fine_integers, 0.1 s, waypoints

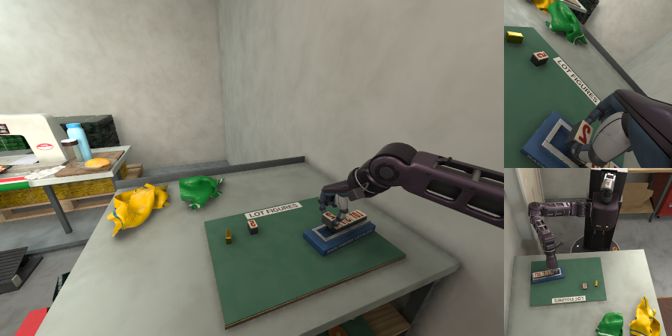R 504 -284 94, 0 0 -100, 96 29 0, 16, tips 13 20 104, 13 59 105, 5 38 53, -9 35 47, -18 35 43. Base. Camera 142 -19 405, 90 -16 -40, -18 -98 0
50385,-28421,9448,18746,25209,15,1609,1253,1978,10423,1310,5903,10519,502,3791,5284,-850,3538,4701,-1832,3492,4252,0,0,0

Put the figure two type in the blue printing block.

50331,-28480,7257,18845,25145,66,92,1368,3361,10062,1487,4454,10126,504,3793,5276,-787,3381,4848,-1770,3398,4321,44,32,-4
